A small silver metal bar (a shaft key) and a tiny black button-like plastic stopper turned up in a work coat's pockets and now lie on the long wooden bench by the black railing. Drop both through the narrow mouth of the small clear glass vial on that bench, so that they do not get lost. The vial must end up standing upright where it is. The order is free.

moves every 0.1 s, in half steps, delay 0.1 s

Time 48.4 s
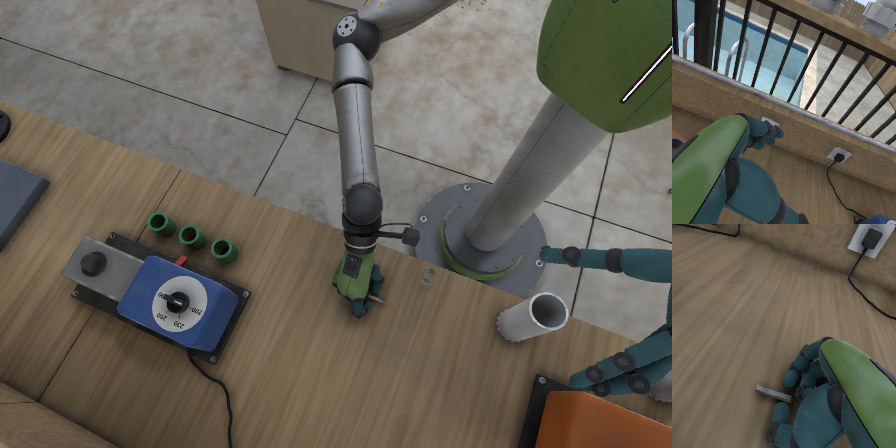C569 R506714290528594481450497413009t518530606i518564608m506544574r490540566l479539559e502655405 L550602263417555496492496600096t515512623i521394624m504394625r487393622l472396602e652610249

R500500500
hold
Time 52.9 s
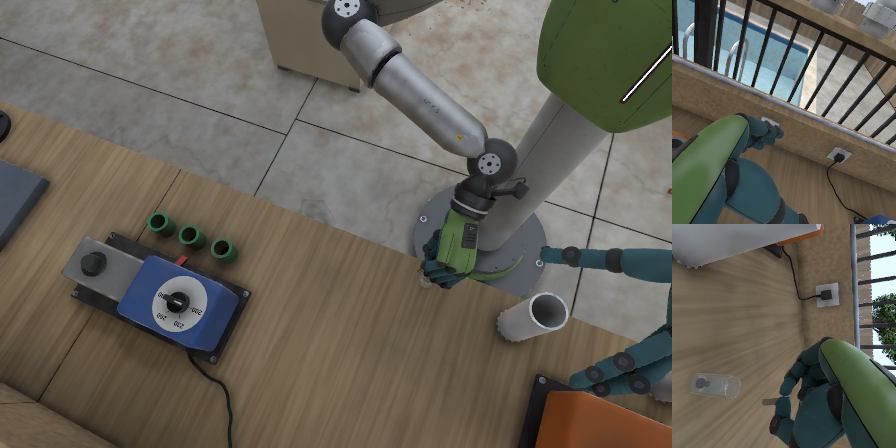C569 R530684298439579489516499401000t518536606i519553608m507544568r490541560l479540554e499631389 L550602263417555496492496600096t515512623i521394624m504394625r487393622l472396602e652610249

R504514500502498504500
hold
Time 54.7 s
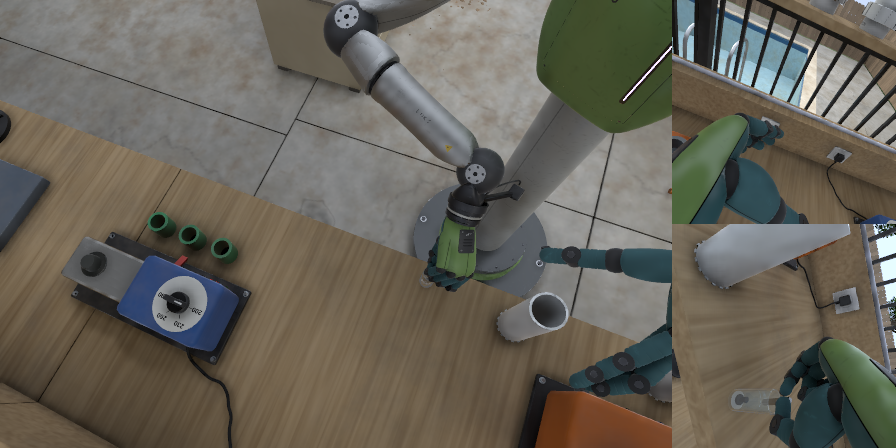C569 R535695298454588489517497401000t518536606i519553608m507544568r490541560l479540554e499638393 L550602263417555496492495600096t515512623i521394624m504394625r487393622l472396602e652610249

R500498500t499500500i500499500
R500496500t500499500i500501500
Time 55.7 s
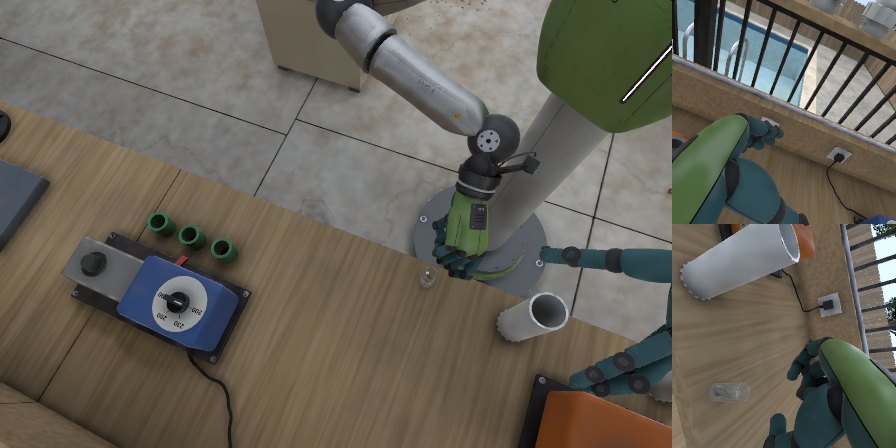C569 R537677304454588489517497402026t516519607i516575608m507544573r490540565l478540558e496629395 L549602263417555496493495600096t515512623i521394624m504394625r487393622l472396602e652610249

R513454540
R509468531t501500500m500500501l501499501
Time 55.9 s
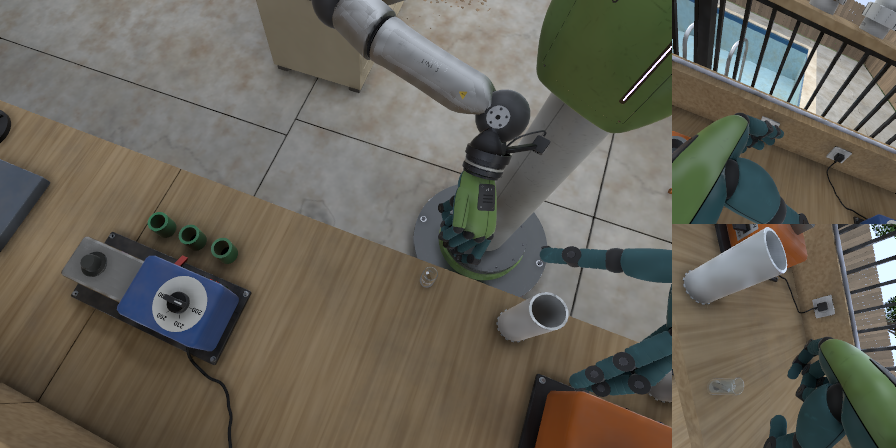C569 R539669310454588489517497402027t516518606i516576608m507543574r490540566l478540559e495623399 L550602263417555496493495600096t515512623i521394624m504394625r487393622l472396602e652610249

R507478521
R505490511
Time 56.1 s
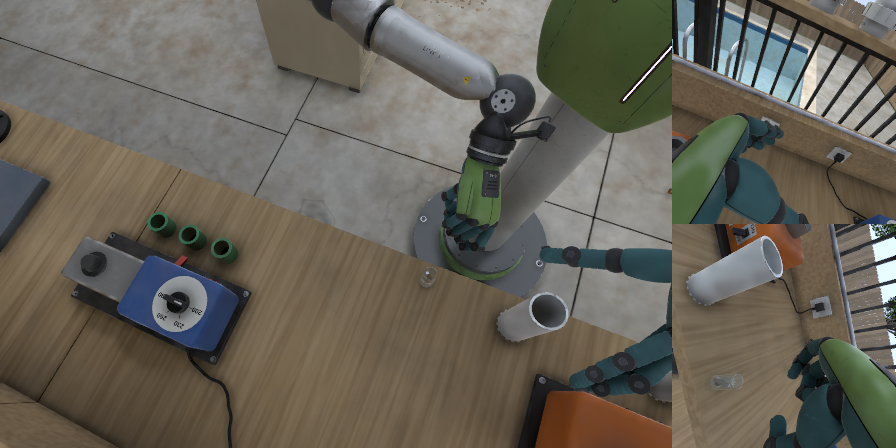C569 R539667312454588489517497402027t516518606i516576608m507544574r490540566l479539559e494623400 L550602263417555496492495600096t515512623i521394624m504394625r487393622l472396602e652610249

hold
hold
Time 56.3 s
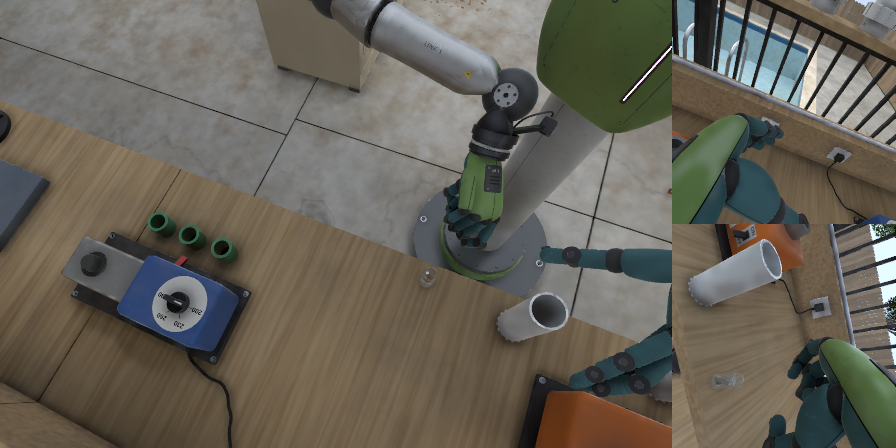C569 R540666313454588489517497402027t516518607i516576608m507544574r490540566l479539560e494622400 L550602263417555496492495600096t515512623i521394624m504394625r487393622l472396602e652610249

hold
hold
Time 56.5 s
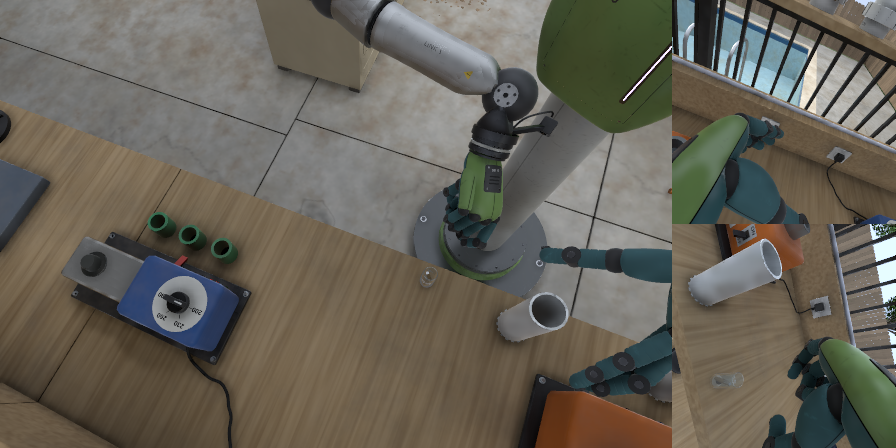C569 R540666313454588489517497402027t516518607i516576608m507544574r490540566l479539560e494622400 L550602263417555496492495600096t515512623i521394624m504394625r487393622l472396602e652610249

hold
hold
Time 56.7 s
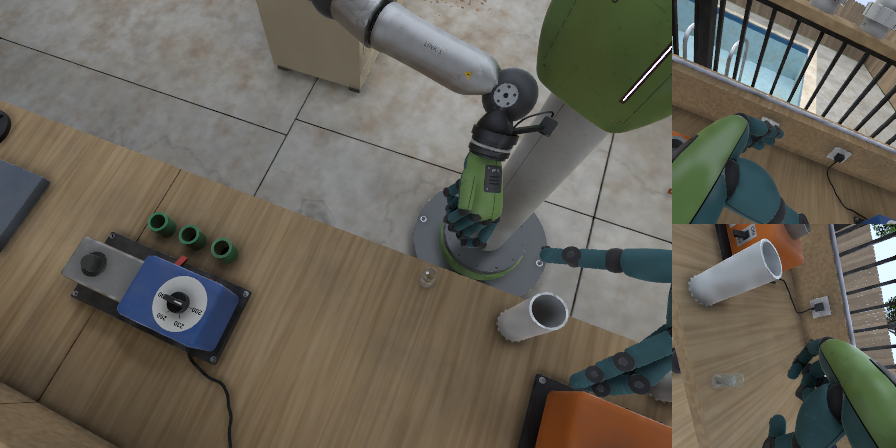C569 R540666313454588489517497401027t516518607i516576608m507544574r490540566l479539560e494622400 L550602263417555496492495600096t515512623i521394624m504394625r487393622l472396602e652610249

hold
hold
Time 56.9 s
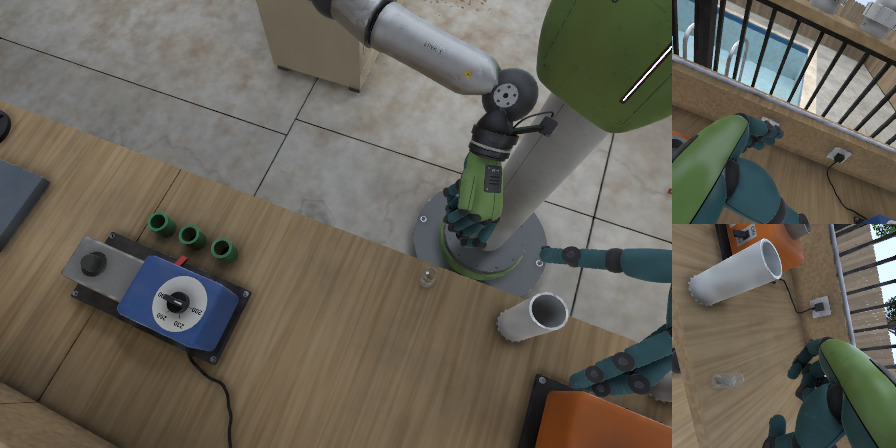C569 R540666313454588489517497401027t516518607i516576608m507544574r490540566l479539560e494622400 L550602263417555496492495600096t515512623i521394624m504394625r487393622l472396602e652610249

done
